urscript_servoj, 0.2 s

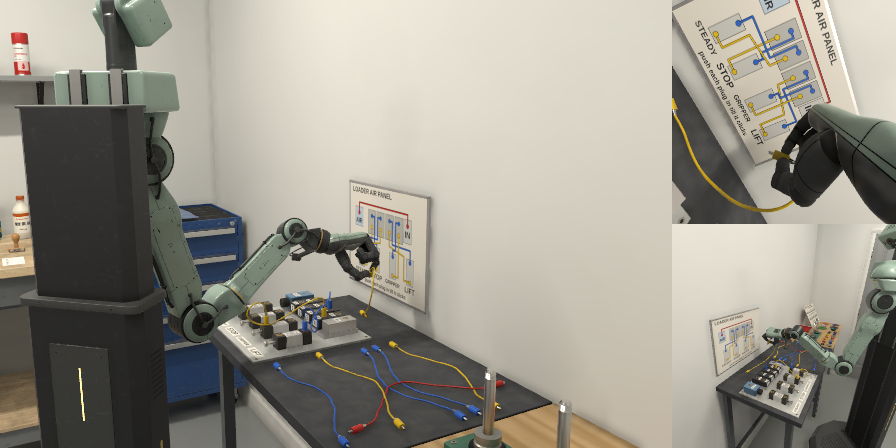R joints 36 10 117 -26 -61 -10, 516 -437 175, 2 -66 -75, 76 -48 44, 0, tips 24 41 129, 25 67 131, 8 54 75, -14 52 68. Torso joints 668. Base. Camera -1187 -767 651, 95 24 -19, 25 -97 0
servoj([0.6322, 0.1716, 2.0396, -0.4470, -1.0586, -0.1676])
rq_move(255)
set_thumb([0.024, 0.041, 0.129])
set_index([0.025, 0.067, 0.131])
set_middle([0.008, 0.054, 0.075])
set_ring([-0.014, 0.052, 0.068])
set_torso([0.668])
set_base([0.000, 0.000, 0.0000])

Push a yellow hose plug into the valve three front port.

servoj([0.4600, 0.1024, 2.1089, -0.6489, -1.1571, -0.2398])
set_thumb([0.025, 0.056, 0.121])
set_index([0.027, 0.053, 0.123])
set_base([0.000, 0.000, 0.0003])
